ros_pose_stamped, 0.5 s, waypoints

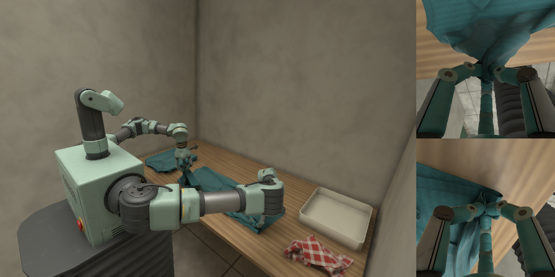R 548 -303 835, -19 0 -98, -95 25 19, 2, tips 0 -10 143, 7 4 142, -8 5 142. L 490 153 962, 10 0 -99, 35 -94 3, 3, tips 0 10 144, 8 -4 143, -9 -3 143. Base. Camera -132 -624 1531, 68 65 -36, 70 -72 2
right_pose: {position: {x: 0.5476, y: -0.3026, z: 0.8349}, orientation: {x: 0.611, y: -0.786, z: -0.059, w: 0.077}}
right_gripper: {position: 0.0024}
right_thumb: {thumb_x: 0.0000, thumb_y: -0.0103, thumb_z: 0.1430}
right_index: {index_x: 0.0073, index_y: 0.0037, index_z: 0.1424}
right_middle: {middle_x: -0.0079, middle_y: 0.0047, middle_z: 0.1423}
left_pose: {position: {x: 0.4904, y: 0.1534, z: 0.9624}, orientation: {x: 0.983, y: 0.178, z: 0.050, w: 0.009}}
left_gripper: {position: 0.0031}
left_thumb: {thumb_x: 0.0000, thumb_y: 0.0104, thumb_z: 0.1436}
left_index: {index_x: 0.0078, index_y: -0.0044, index_z: 0.1429}
left_middle: {middle_x: -0.0087, middle_y: -0.0031, middle_z: 0.1428}
base: {forward: 0.0000, left: 0.0000, turn_left: 0.000}

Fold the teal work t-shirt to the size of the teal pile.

right_pose: {position: {x: 0.5474, y: -0.3025, z: 0.8350}, orientation: {x: 0.611, y: -0.786, z: -0.059, w: 0.077}}
right_gripper: {position: 0.0145}
right_thumb: {thumb_x: 0.0000, thumb_y: 0.0084, thumb_z: 0.1310}
right_index: {index_x: -0.0165, index_y: -0.0093, index_z: 0.1231}
right_middle: {middle_x: 0.0160, middle_y: -0.0095, middle_z: 0.1230}
left_pose: {position: {x: 0.5667, y: 0.1536, z: 0.9404}, orientation: {x: 0.982, y: 0.178, z: 0.060, w: 0.010}}
left_gripper: {position: 0.0164}
left_thumb: {thumb_x: 0.0000, thumb_y: -0.0093, thumb_z: 0.1313}
left_index: {index_x: -0.0180, index_y: 0.0104, index_z: 0.1219}
left_middle: {middle_x: 0.0163, middle_y: 0.0096, middle_z: 0.1233}
base: {forward: -0.0002, left: 0.0000, turn_left: 0.000}
